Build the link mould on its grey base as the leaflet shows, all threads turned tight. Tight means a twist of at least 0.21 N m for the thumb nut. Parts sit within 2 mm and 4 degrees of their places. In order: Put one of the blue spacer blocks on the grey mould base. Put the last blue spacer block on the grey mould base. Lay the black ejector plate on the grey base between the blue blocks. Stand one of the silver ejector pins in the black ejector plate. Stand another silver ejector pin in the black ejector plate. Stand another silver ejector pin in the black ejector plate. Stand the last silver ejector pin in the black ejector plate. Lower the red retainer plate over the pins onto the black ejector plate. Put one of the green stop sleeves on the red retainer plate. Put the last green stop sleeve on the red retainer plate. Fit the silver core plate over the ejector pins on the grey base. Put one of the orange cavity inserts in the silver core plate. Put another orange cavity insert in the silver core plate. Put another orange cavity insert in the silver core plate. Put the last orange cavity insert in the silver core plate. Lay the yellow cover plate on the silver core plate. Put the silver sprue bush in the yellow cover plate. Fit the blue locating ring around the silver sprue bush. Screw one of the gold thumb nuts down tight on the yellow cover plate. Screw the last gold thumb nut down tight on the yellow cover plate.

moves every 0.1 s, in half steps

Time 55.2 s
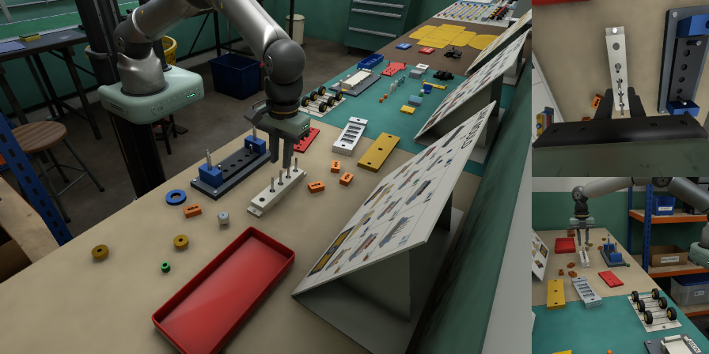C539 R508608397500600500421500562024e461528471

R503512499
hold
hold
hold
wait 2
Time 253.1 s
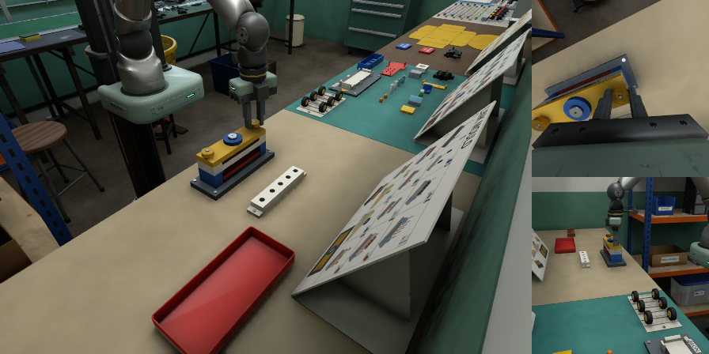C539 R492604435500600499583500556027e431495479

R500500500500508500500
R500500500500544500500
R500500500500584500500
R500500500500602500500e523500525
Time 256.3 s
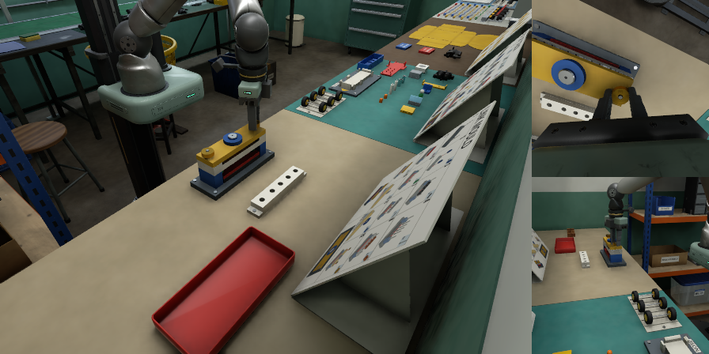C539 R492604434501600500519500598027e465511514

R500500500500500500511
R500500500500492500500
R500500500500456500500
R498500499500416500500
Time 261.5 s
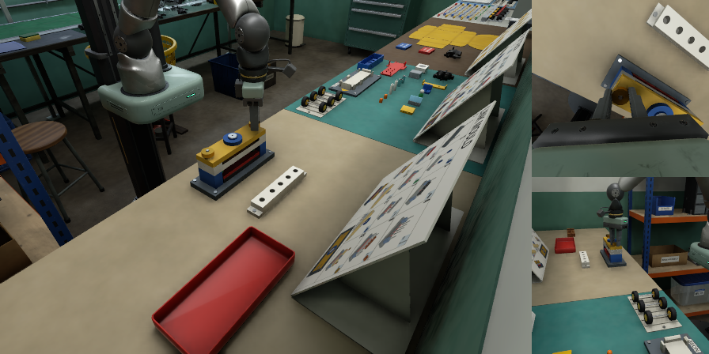C539 R493604434500600500487500401027e443496492

R498500499502604501500e525508524
R497500501500604500500
R497500501500604500500
R497500501500604500500
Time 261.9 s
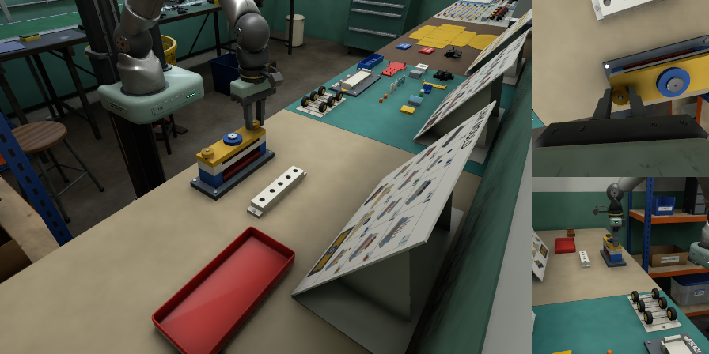C539 R493604434501600500420500440027e448498498

R497500501502604501500
R497500501502604501500
R499500502500604500500e528516527
R499500502500604500500
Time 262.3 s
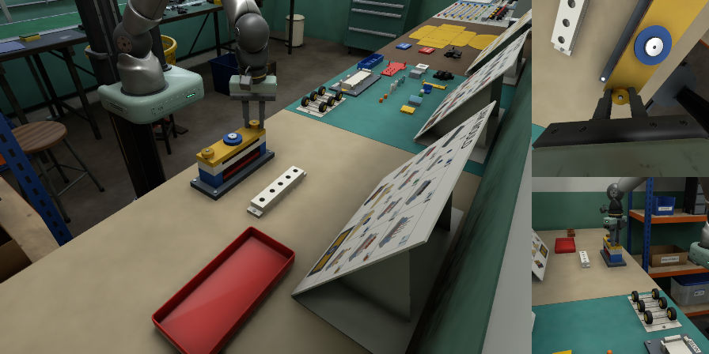C539 R492604434501600500401501515027e453501503

R499500502500600500500
R499500502500584500500
R499500502500570500500
R499500502500558500500
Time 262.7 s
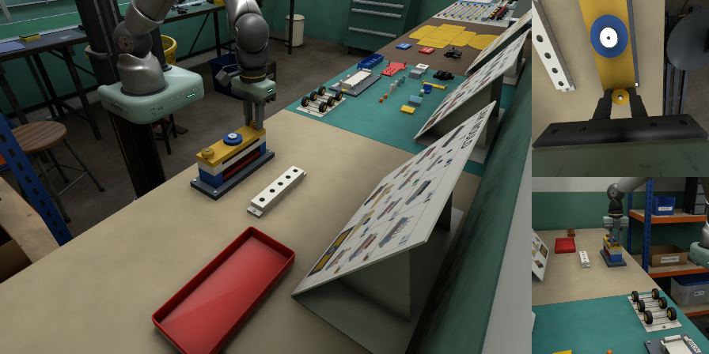C539 R492604434500600500431501572027e457504507

R499500502500552500500
R499500502500550500500e518516515
R499500502500550500500
R500500500500550500500
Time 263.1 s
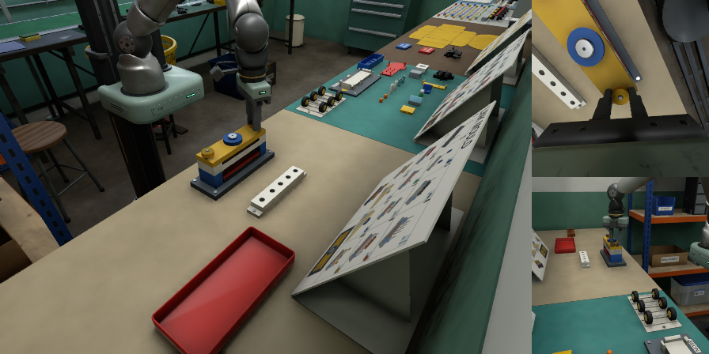C539 R492604434500600500463501593027e461507510

R500500500500548500500
R500500500500532500500
hold
hold
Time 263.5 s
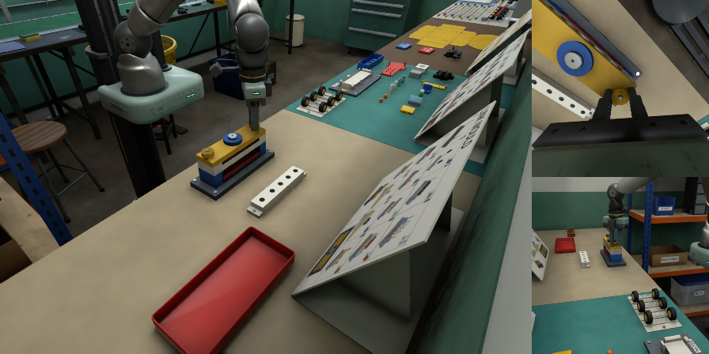C539 R492604434500600500485500599027e462508512

R500500500500502500512
hold
hold
hold
R500498500
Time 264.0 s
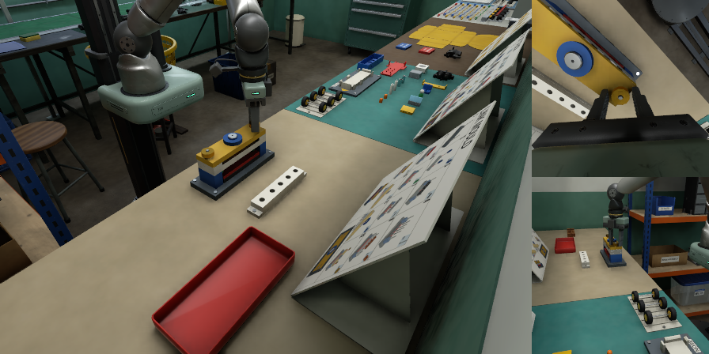C539 R492604434500600500486500599039e462508512

R500488500
R499472502500498500500
R497448501
R494426504500500500521
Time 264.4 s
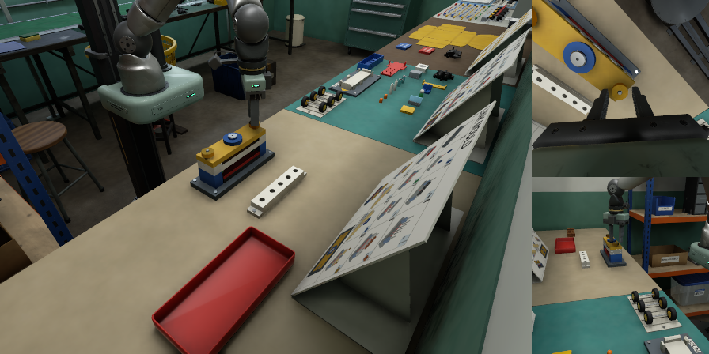C539 R492598435500600500485500599039e460506513

R479414518
R464414534
R453426542e440452542
R450444543
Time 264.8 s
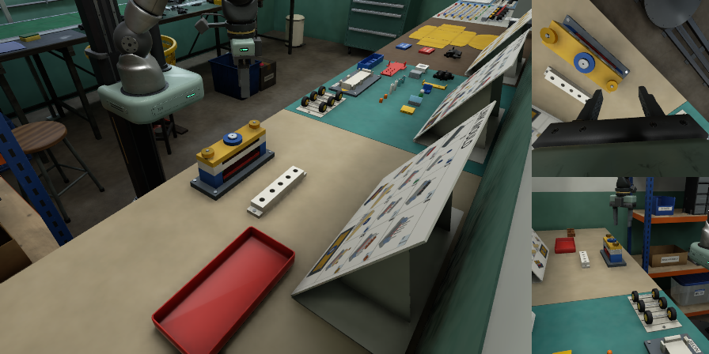C539 R485580441501600499485501599060e448495520

R462464533
R475480521
R488492509
hold
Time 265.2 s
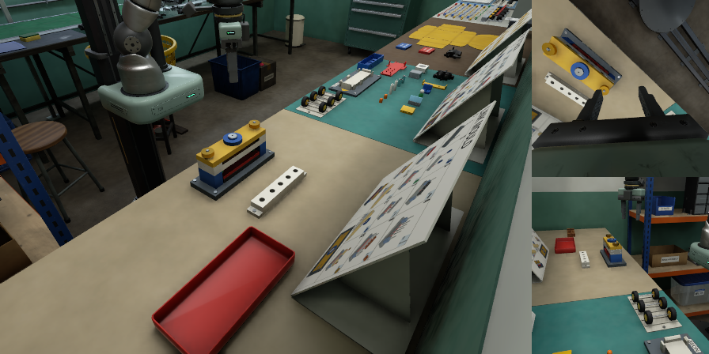C539 R479574446501600499485501599060e440490524

R500500500
hold
hold
hold
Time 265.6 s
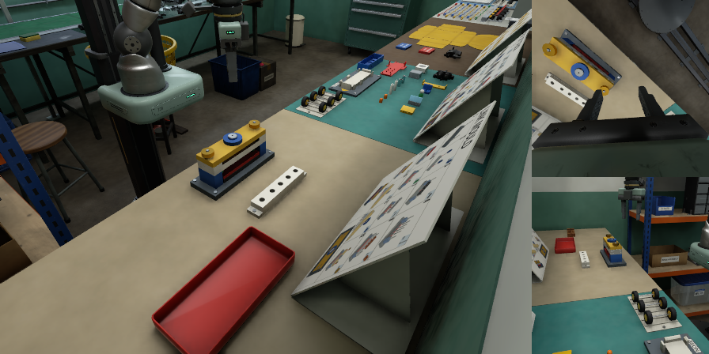C539 R479574446500600500485500599060e440490524

hold
hold
hold
hold
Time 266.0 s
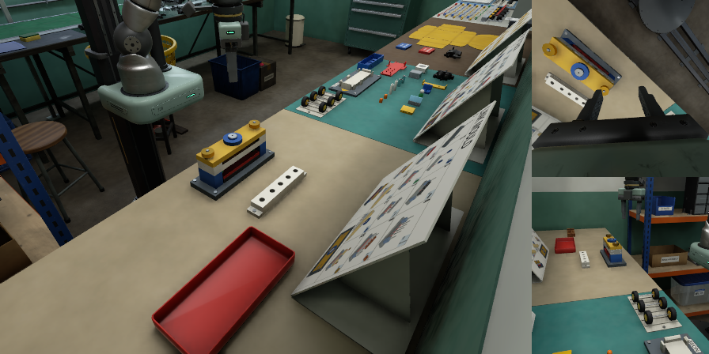C539 R479574446500600500485500599060e440490524

done
